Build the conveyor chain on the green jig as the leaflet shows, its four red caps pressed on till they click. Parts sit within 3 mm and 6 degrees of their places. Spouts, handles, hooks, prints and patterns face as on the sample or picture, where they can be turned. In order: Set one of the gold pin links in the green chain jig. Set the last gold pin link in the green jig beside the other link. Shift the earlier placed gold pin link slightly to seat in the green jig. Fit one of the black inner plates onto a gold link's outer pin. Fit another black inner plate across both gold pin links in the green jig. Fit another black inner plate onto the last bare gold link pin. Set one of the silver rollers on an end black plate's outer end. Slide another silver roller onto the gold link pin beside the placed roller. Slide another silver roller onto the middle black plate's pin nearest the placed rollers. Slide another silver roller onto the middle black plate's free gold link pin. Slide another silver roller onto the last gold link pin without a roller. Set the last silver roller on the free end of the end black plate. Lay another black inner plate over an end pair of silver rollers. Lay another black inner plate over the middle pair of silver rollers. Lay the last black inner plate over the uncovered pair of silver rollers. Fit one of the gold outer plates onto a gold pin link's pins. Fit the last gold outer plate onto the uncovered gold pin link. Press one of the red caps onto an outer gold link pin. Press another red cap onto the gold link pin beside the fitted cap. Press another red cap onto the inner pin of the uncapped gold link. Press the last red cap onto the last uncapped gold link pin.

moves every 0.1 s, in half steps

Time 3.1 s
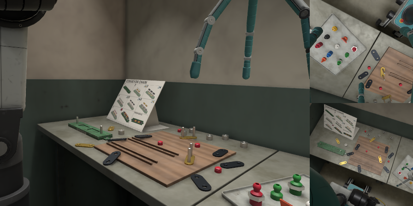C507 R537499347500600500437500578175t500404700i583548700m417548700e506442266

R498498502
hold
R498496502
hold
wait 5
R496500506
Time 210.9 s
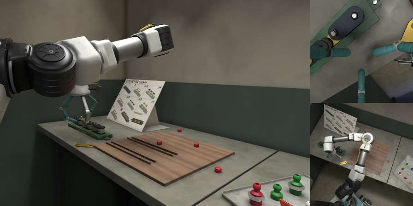C507 R420559484504599511458512410046t500471667i525515667m474515668e500469449

R543534371498462498500e581582438
R541540377498464498500
R534544394498470500500
R524546421498478500500
R513536453
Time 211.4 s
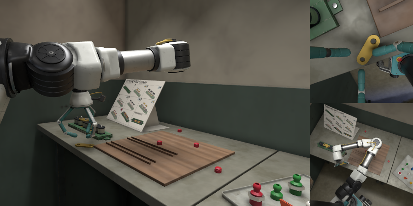C507 R428568461502599511481511403046t500471667i525515667m474515668e513485437

R504522476498494498500
hold
hold
R498498496
hold
R498500498
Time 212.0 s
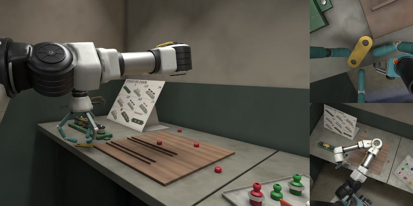C507 R429571458502599511484511402046t500471667i525515667m474515668e514486437

R498512498
R498524498
R498530498
R498528498
R498518498
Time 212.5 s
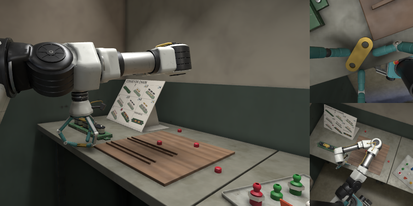C507 R429575458502599510484511402046t500471667i525515667m474515668e513486438

hold
hold
hold
Rt500504501i496497501m504498501
hold
Rt500505500
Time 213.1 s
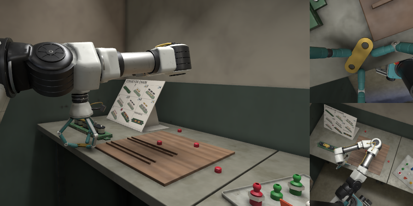C507 R429577458502599510484511402039t500474668i522513667m477513667e513486438

Rt500502499i496498500m504498500
Ri499499500m501500500
Rt500504498i497498498m503498498
Rt500505498i496497498m503497498
R498500498m504497498
hold
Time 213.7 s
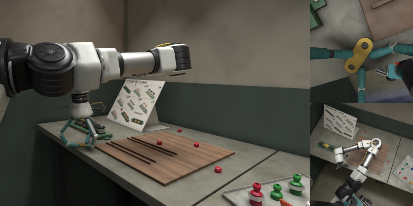C507 R429577458502599511483511402032t500477666i518512666m482512666e513486438

Rt500504499i497497499
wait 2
R498492498
R498476500
R497456514500506502500
R493436540500518502500
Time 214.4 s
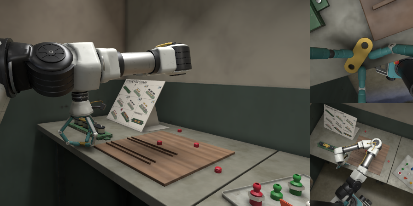C507 R429574459502599511483511402031t500477667i517512666m482512666e514486437

R489426567500528500500
R485428591500538500500e470454528
R483436603500544500500
R482444609500546500500
R484452611500546500500
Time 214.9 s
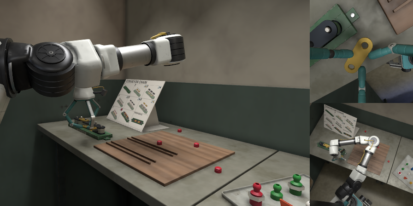C507 R427562474504599509461510408031t500477667i517512666m482512666e507476443

R484460613502548500500
R484472611502546500500
R484484607502544500500e447472542
R485498591502538500500
R489514567502528500500
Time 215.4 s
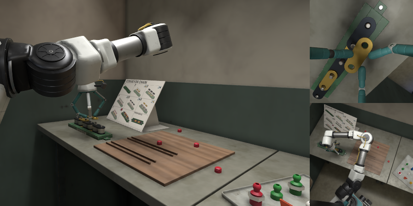C507 R424556499507600507432510427031t500477667i517512666m482512666e496467452

R493518540502518500500
hold
R498504504502504500500
hold
R498498498
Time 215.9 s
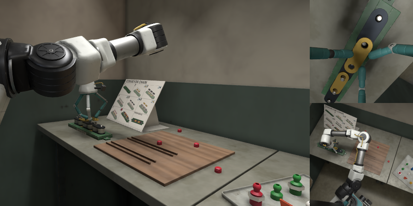C507 R424559504508599507426510433031t500477667i517512666m482512666e493466455

hold
R500498498
R502504498
R502512498
R502524498498500496500
R500528498496500494500
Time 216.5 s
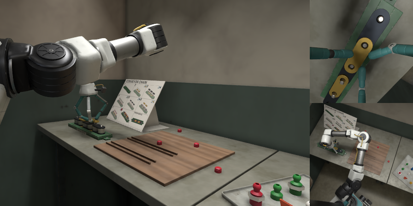C507 R424561504508599507427510433031t500477667i517512666m482512666e492467455

R498522498
R498512498498500496500
hold
hold
hold
Rt500502499i499499499m501499500
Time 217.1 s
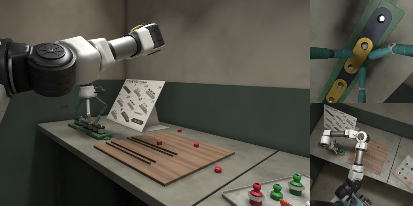C507 R424564504511599505427512433030t500477667i517512666m483512665e490467457

Rt500499500i499500500m500499500
Ri501500500m499500500
Rt500498500i502501500m498501500
Rt500497500i503502500m497502500
Rt500495500i507503500m495503500
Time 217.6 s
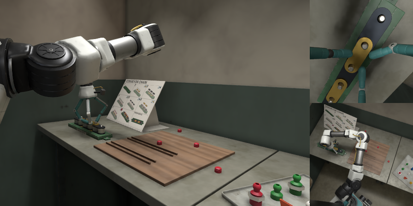C507 R424564504511599505427512433034t500475667i518513666m481513666e490467457

Ri506502501m495502501
Ri505501501m496501501
Rm497500501
Rm498500501
R500488496t500500501
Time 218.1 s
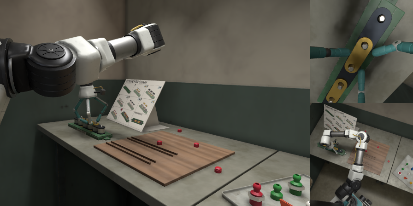C507 R424564504511599505427512433045t500471667i525515667m475515667e490467457

R502470494
R521458483
R554454468500500502500e568526451
R588460450
R611472440498500504500
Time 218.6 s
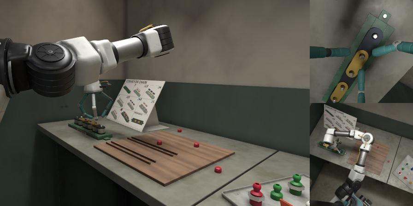C507 R431557500510599505427511433045t500471668i525515667m475515667e499469450

R619484434498500504500
R619494432496500504500
R617500432496500504500
R617504432496500504500
R617508432e545684397
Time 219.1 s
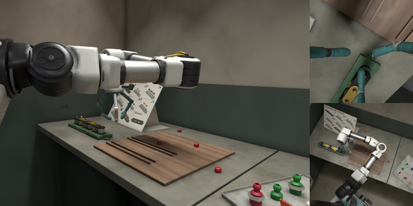C507 R458556486505600504427506432045t500471668i525514667m475515667e520496428

R617510432496500502500e532660392
R619512430496500502500e522620385
R621514430496500502500e521582377
R623516431496502502500e521550369
R623518431e520524367
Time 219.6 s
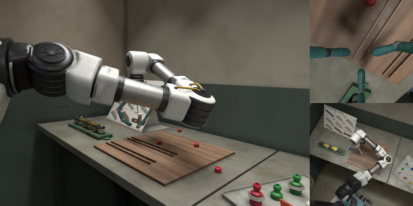C507 R482560472501600502427502432045t500471668i525515667m475515667e525521405

R619524434498502502500e515504369
R615528438e507508378
R596532447498500502500e499514402
R571534459e495516425
R544530475
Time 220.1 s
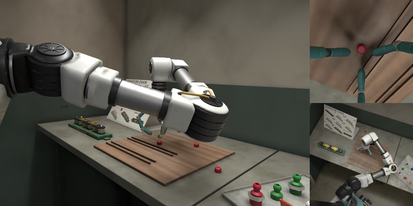C507 R502566462499600500426500432045t500471668i525515667m475515667e526524382

R521518485
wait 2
R498498498
hold
R498500500t500503499i498499500m502499500
R494508504t500505499i496498500m504498500
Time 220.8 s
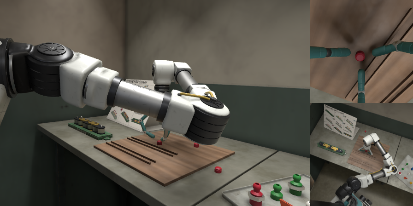C507 R504568461500600500426500432045t500472668i525514667m475514667e526525379

R492520505t500505500
R492526505t500504500i496498500m504498500
R496526502t500504498i496497498m505497498
R498518498t500501500i499499500m501499500
R498508498t500504499i496498499m504498499
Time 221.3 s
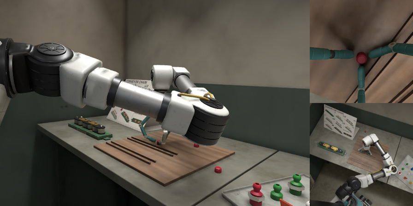C507 R503573462500600500426500433030t500479666i519511666m481511666e525526379

Rt500499501i501501501m499500501
Ri501501501
Rm498501501
Ri501500501
Rt500504500i496497500m504498500
Rm504498500
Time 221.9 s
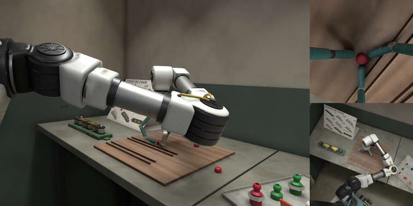C507 R503574462500600500426500432027t500480667i517510667m483510667e525526379

Rt500504500i496498500m504498500
Rt500504500i496498500m504498500
Rt500504500i496498500m504498500
Rt500504500i496498500m504498500
Rt500501500i499500500m501500500
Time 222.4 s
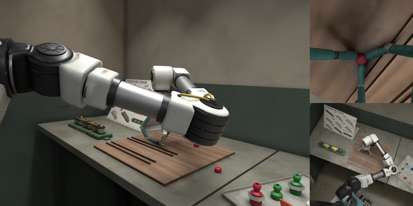C507 R503574462500600500426500432017t500485667i513508668m487508668e525526379

Rt500502498i497498498m503498498
Rt500504497i494496496m506496496
Rt500506496i493495495m507495495
Rt500505497i493496496m507496496
hold
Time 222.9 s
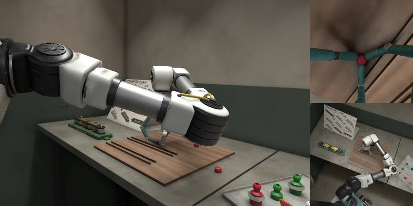C507 R503574462500600500426500432016t500486666i512507667m488507666e525526379

R498488500
R494472502500498500500
R475458514500492500500
R446450532500484500500
R418450552500476500500
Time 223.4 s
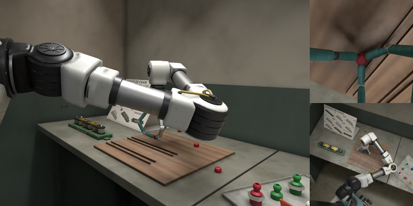C507 R498568465500600500430500429016t500486666i512507667m488507666e526524383

R397454567500470500500
R384462574500466500500
R380466576500464500500
R378470576500464500500
R378474576500464500500
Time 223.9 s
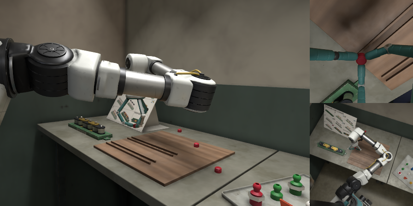C507 R478561479500600500447500415016t500486666i512507667m488507666e526511409

R378476576502464502500
R378478577502464502500
R378480577502464502500t500504499
R378482577502464502500
R378484577502464502500
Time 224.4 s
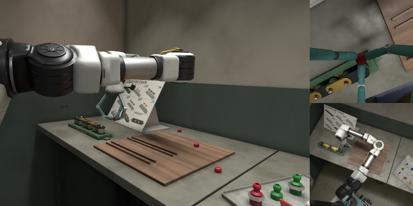C507 R450557497500600499473500404016t500486666i512507667m488507666e516492434

R378486577502464502500
R378488577502464502500
R376488577502464500500e399430591
R376492575502464500500e388430586
R376494577502464502500e382440580
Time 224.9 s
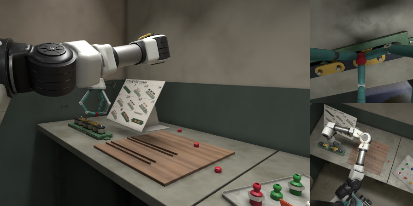C507 R428555512500600499496499400016t500486666i512507667m488507666e496475455

R378498576502464502500e374446573
R384504576502466502500
R399512565502470500500
R420520548502476500500
R450520528
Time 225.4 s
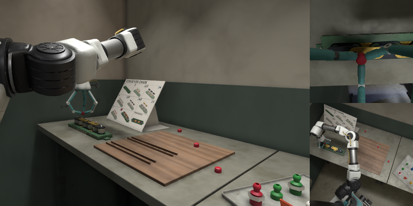C507 R405558528501600499520499402016t500486666i512507667m488507666e471468469

R473512514502492502500
hold
hold
hold
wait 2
Ri492497496
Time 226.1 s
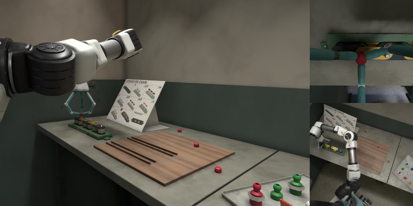C507 R403559529500600500522500403016t500486666i512507667m488507666e468469470

R500496496
hold
hold
R500502496
R500508496
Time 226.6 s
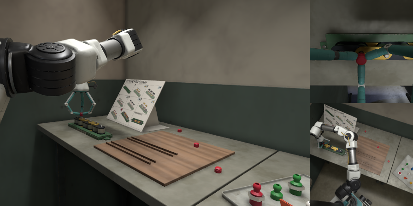C507 R403559529499600500522500403016t500486666i512507667m488507667e469469470

R500516494
R500518496500500502500
R500514496
hold
hold
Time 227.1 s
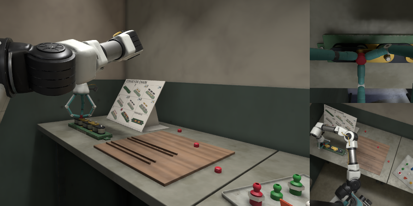C507 R403562529499600500522500403016t500486667i512507667m488507666e469470470

hold
R498500496496500498500t500506497i491496495m509496496
R498502496492500497500t500512493i485492490m515492491
R498510498490500497500t500515490i481490487m519490488
R500516498490500497500
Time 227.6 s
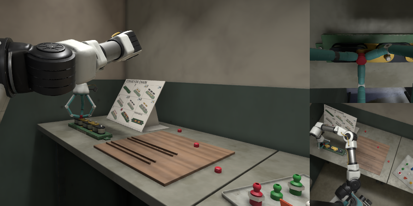C507 R403562529500600497522497403015t500487665i512507666m488507666e467471471

R500524498t500513493i480489487m519489488
R500528496
Rt500511496i480489488
Rt500513493i481488489m518488489
R502524498
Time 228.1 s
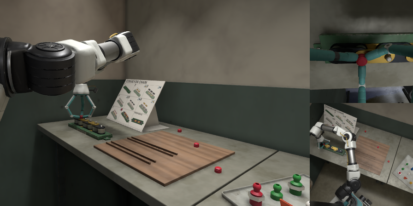C507 R403563528500600494522494403015t500487664i513507665m489508665e465472472

hold
hold
hold
hold
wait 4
R502506496t500511495i483490491m516489491
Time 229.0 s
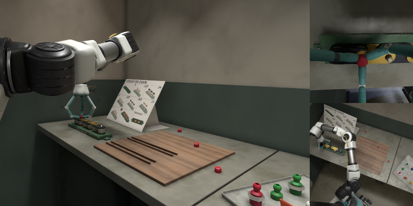C507 R403564529500600494522494403014t500488662i513507665m489509665e465472473

R502496496t500507498i487492495m512491495
R502488496t500505500i490494497m509493497
R502486496t500503501i492495497m507494497
R502488496t500503500i494497497m505495497
Rt500503499i495498498m504496497
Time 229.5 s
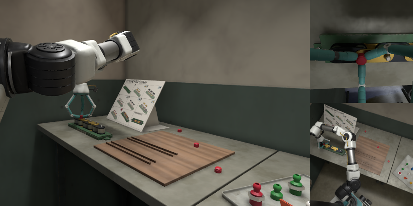C507 R403563529501600493522493403015t500486666i512506667m488508667e465471472

Rt500503499i496499498m503497498
Ri497499499
Rt500502499i498499499m503498499
Rm502498499
Rt500501499i499500499m501499499
Rt500501500i499500500m500500499
R498498498t500499500i501500500m499500500
Rt500498500i501501500m499501500
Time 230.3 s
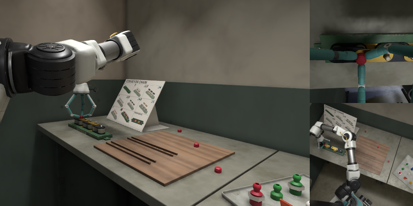C507 R403562529501600493522493403019t500484667i513507668m486508668e466471472

Rt500498500i502501500m498501500
R498496498t500497500i502502500
Rt500495501i505503500m495503500
R498496496i505503500m496502500
R502488494e506508500
R509472491t500499500
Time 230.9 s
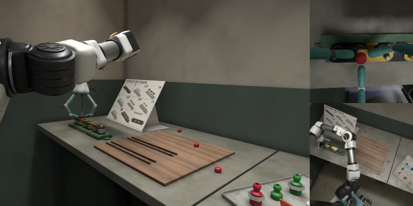C507 R403562529500600493522493403031t500478667i519511668m481511668e466471472

R532462478502500500500
R563460456
R593468436504500498500
R610480422e619506434
R614490416502500498500e621522428
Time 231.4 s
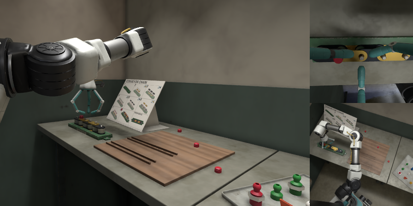C507 R416556520501600496522495403032t500478667i520511668m481511668e481468464

R613494412502500498500e620534422
R611498412502500498500e616546416
R611498410502500496500
R611502412502500496500
R612502414
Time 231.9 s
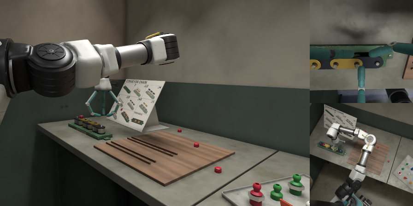C507 R438555505501600498522497402032t500478667i520511668m481511668e506478446

R614504418502500498500
R618506422502500496500
R621508430502500496500
R625510439502500496500e545638397
R630512451502500496500
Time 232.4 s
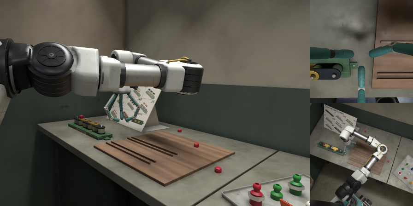C507 R465557488502600501522500402032t500478667i520511668m481511668e522503424

R635512466e521602407
R638514482502500496500e516562417
R638514502502500494500e515528431
R637514524502500494500e511508453
R629514545504500494500
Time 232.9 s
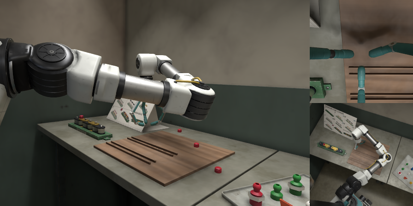C507 R493560486504600502522501403032t500478667i520511668m481511668e525517408

R622516563
R613518576504500496500
R606518588
R597516595504500496500
R591518601
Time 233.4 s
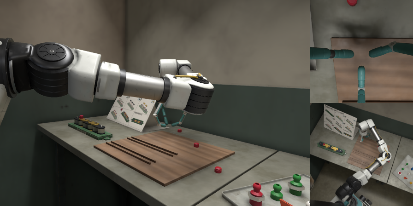C507 R516565502505600504522503403032t500478667i520511668m481511668e525512412

R581520602
R568522593504500496500
R553522576
R534518551
hold
